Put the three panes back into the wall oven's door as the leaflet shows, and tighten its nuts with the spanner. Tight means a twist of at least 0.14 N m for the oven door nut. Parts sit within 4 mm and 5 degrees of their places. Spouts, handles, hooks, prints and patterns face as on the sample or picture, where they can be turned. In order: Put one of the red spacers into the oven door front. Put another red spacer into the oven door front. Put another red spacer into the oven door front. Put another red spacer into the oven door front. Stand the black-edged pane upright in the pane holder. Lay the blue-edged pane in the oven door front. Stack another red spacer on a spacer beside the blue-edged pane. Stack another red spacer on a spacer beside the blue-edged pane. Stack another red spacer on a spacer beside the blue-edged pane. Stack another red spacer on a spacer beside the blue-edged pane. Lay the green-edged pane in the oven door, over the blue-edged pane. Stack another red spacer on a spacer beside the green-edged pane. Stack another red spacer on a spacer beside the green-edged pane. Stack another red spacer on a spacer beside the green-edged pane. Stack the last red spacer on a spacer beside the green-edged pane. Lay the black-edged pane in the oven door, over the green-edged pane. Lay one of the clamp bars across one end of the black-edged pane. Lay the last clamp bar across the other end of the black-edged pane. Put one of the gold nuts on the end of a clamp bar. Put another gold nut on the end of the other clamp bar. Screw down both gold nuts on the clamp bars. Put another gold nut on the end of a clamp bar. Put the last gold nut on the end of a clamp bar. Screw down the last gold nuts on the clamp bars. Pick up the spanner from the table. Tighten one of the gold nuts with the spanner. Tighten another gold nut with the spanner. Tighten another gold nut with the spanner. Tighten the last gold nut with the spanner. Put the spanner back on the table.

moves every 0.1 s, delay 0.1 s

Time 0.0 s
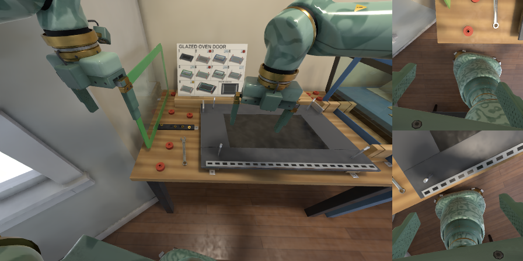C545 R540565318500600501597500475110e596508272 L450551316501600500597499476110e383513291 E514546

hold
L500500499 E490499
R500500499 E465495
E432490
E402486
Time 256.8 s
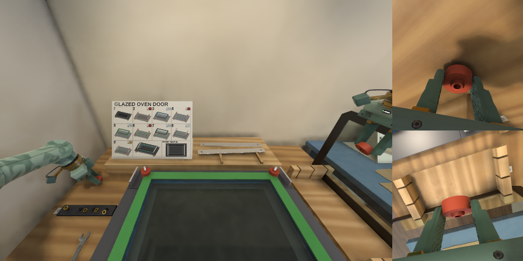C530 R627561327500600501508499600036e628530258 L379631361522596519437499578036e386556284 E500530

L500456499
L500452499
L501450499
L504453497
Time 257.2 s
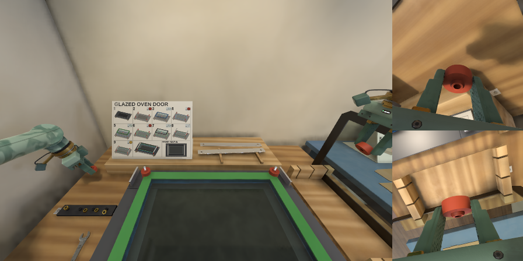C530 R627561327500600501508499600036e628530258 L379613361522596519437499578036e381546280 E500530

L515460491
L527469483
L535479478
L539487476499500499500
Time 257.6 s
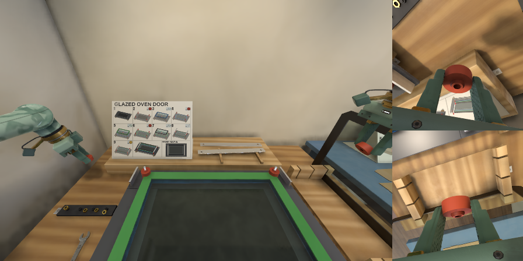C530 R627561327500600501508499600036e628530258 L386595357522596519437499578036e376537274 E500530

L538491477
L534493480e494491488
L525495485e498485494
Re500500500 L516497490e502483496
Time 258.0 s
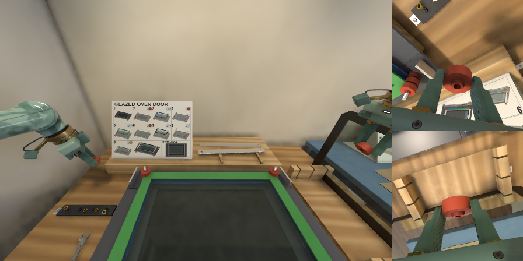C530 R627561327500600501508499600036e628530258 L401590347522596519437499577036e372534267 E500530

L508498495e502488498
hold
hold
hold
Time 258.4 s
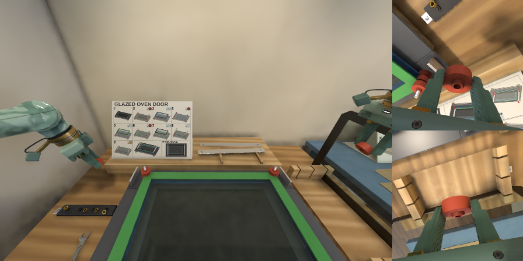C530 R627561327500600501508499600036e628530258 L406589345523596519437500578036e372529266 E500530

R500499499 L500499499
R500496499 L500497499
R500492499e499493499 L500492499e500494498
R500487498e499488499 L500487499e502490498
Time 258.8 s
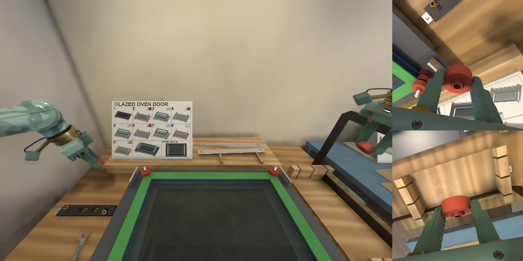C530 R627560327500600501508499600036e627530258 L406589345523596519437500578036e372529266 E500530

R500482498501500500500e498484499 L500482498501500500500e502485498
R500479499e497482499 L500480498e501484497
R500476499e496478500 L500475500e502483498
R500475499e495477501 L500474500e502483500
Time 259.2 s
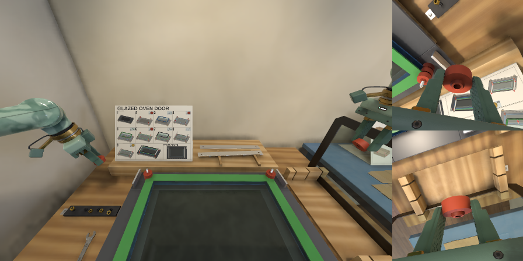C530 R627560330500600502508498600036e626531262 L406588348523595519437500578036e373531269 E500530

R500477499e496478500 L500476500e503482499
R500478499e496479500 L500479499e503481499
R500480500e496481500 L500481499e502483499
R500481500e496481500 L500480500e502483499
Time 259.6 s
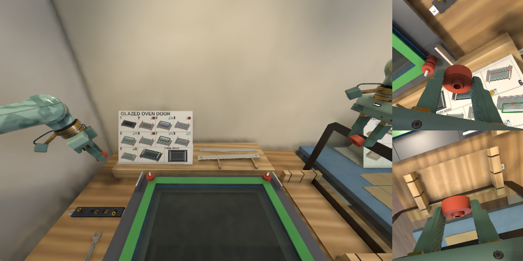C530 R627558334500600502508498600036e625530266 L406587352523595519437500578036e374532272 E500530

R500481500e497481500 L500481500e503483499
R500480499e497480500 L500480500e503483499
R500478499e496478499 L500478499e502480499
R500480499e497479499 L500480499e502481499
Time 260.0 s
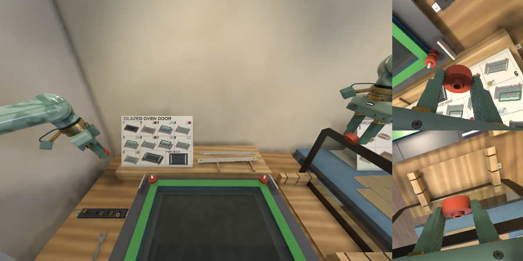C530 R627559338500600502508498600036e623531269 L406587356523595519437500578036e376534275 E500530

R500480500e496480500 L500480500e502482500
R500480500e496481501 L500480500e502482500
R499481500e497481500 L500481500e502484499
R499480499e497480500 L500481499e502483499
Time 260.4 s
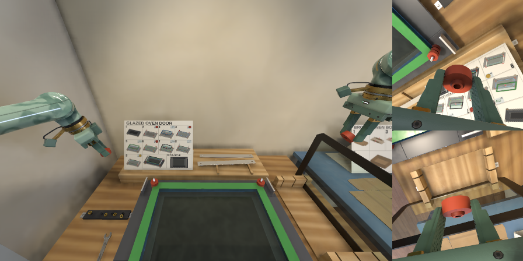C530 R627559341500600502508498600036e621530272 L406588359523595519437500578036e377534278 E500530

R500479499e497479500 L500479499e502481500
R501478500e496479501 L500478500e503482500
R500477500e496478501 L500477500e503481500
R500480500e497479500 L500480500e502481500
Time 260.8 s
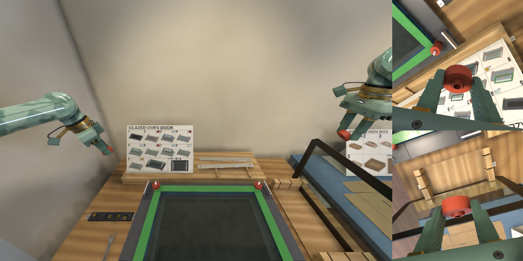C530 R627559343500600502508498600036e620531275 L406588361523595519437500578036e378536280 E500530

R500480500e497479500 L500480500e502481500
R500478499e497479501 L500478500e502482500
R500479499e497480502 L500479499e502483501
R499482500e497482502 L500481499e501485501
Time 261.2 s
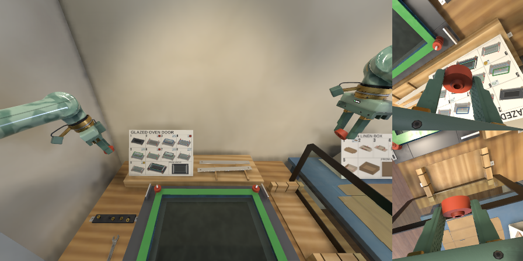C530 R627559346500600502508498600036e618531277 L406588364523595519437500577036e379537282 E500530

R500484500e497484502 L500484500e501487501
R500487500e498488502 L500487500e501491501
R500491500e500491502 L500490500e501493501
Re501495501
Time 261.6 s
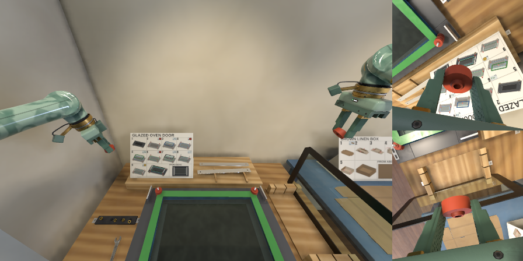C530 R627560347500600501508499600036e617530279 L406588365523595519437500578036e380538283 E500530

R500499499500500500500
hold
hold
hold
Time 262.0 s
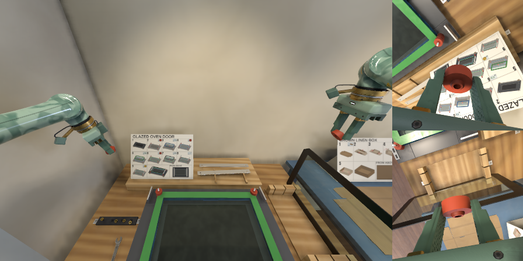C530 R627562347500600501508499600036e617531279 L406590365523595519437500578036e380539284 E500530

R497505495499501498500 L503503494500503500500
R493513491499503497500 L506509488500506500500
R489522486499506495500 L509517480500509500500
R485529482498507493500 L512523473500513500500
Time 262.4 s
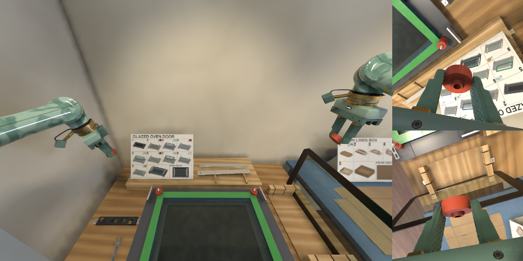C530 R625566345504600500511499599036e619533277 L408593362524595518442500581036e379540282 E500530

R482535478497508492500 L515527468499516500500
R480539477497509491500 L516529465499517500500
R479540477497509491500 L517530465500517500500
R479539476497510491500 L517530465500517500500
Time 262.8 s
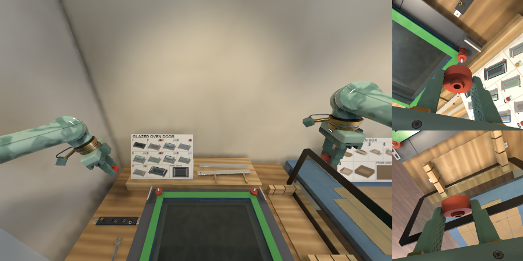C530 R616582336518598495524500597036e625539270 L415606348527596511463499593036e373545276 E500530

R479539476496510491500 L517531465499517499500
R479540476496509491500 L516531464499517499500
R479540476496509492500 L516530464500517500500
R480538476496509492500 L516530465500517500500
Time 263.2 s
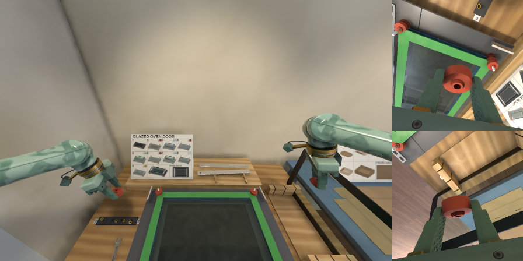C530 R607600326530594486538501592036e626543270 L422620332529596504489500599036e370550270 E500530

R479539476496509491500 L517531465500518500500
R479539476495509491500 L516530465500517500500
R479538476495509492500 L516530465499517500500
R478538476495509492500 L516531465499517500500
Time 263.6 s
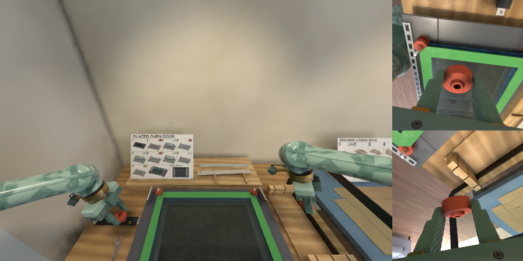C530 R597618315540588475551502586036e622548276 L429634317528596496516500599036e369555268 E500530

R478539476495509492500 L516530465500517500500
R478539476494510493500 L515530465500517500500
R478537476494510493500 L514527469500515500500
R478537476495509493500 L512523473500513500500
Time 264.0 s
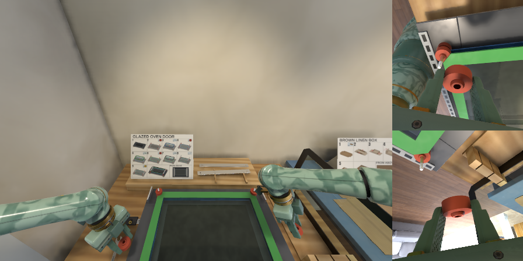C530 R587636305545580461563502577036e613556285 L436648301525596488541501591036e371562268 E500530

R480535477495508493500 L509517479500510500500
R482531480495507494500 L506511486500507500500
R486523485497505496500 L503505493
R491515491499504497500
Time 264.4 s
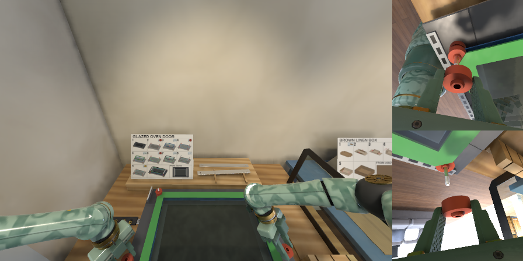C530 R579651296548571449572501569036e601566292 L439655293523596485553501585036e373566269 E500530

R496507495499502499500
hold
hold
hold
R505503495 L505504497
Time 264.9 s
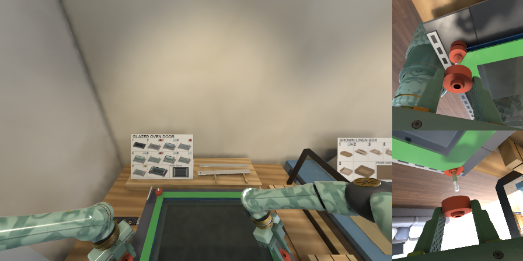C530 R577654294548570447574501567036e598570293 L439655293523596485553501585036e373567269 E500530

R510507489 L509509494
R514510486 L511512493
R515511485 L511513493
R510512489 L507513495e506506505
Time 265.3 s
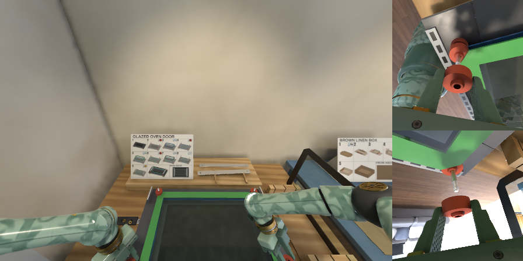C530 R581657290548570447574500567036e601571290 L442659291523596484553501585036e374569271 E500530

R504512495 L502512498
R501512499 L500512500
R500513500 L500513500
R500517500 L500516500
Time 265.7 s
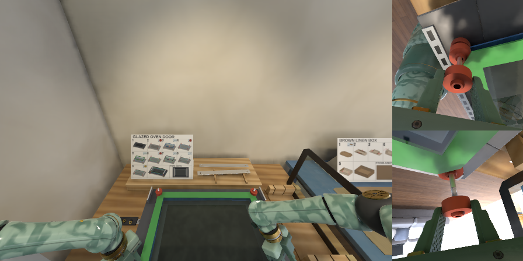C530 R584663287548570447574501567036e602575288 L444665290523596484553501585036e377573273 E500530

R500520499 L500519499
R500517499 L500516500
R499511500501500500514 L500510500500500500514
R499505500 L500504500
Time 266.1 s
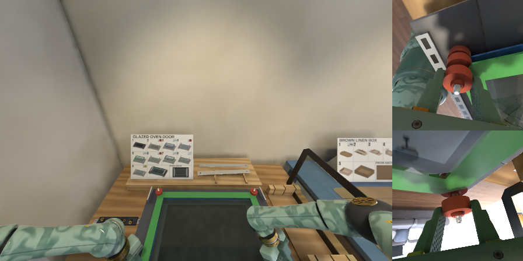C530 R584670287548570447574501567036e599581287 L444673290523596484553501585036e379577273 E500530

R500501500
hold
hold
hold
R500491500 L500492500
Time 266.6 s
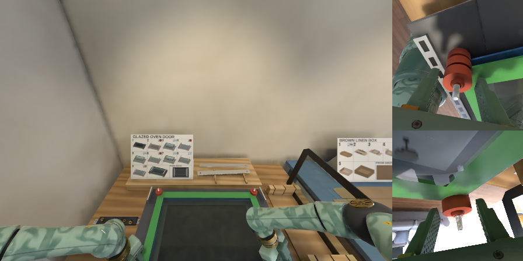C530 R584672287548570447574500567050e598581287 L444674290523596484553501585050e380577273 E500530

R500482500500500500495 L500482500501500500540
R501470500 L501471500501501500540
R505462501501501500495 L502465501500503500540
R516462509504505502500 L506472508502508502513
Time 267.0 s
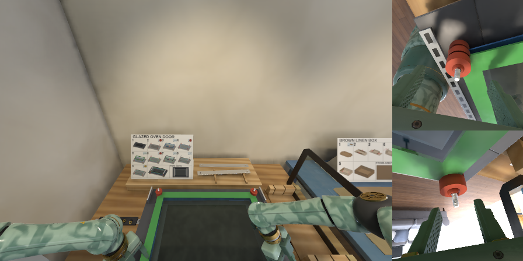C530 R584662288548571448574500567040e602576288 L445664290523596485554500584096e377574272 E500530

R527467516507509505495 L510485514504513503500
R533470519508510506500 L513491517504516503500
R536471521509511506497 L513492518505517503500
R536472521509511506500 L512493517505517504500
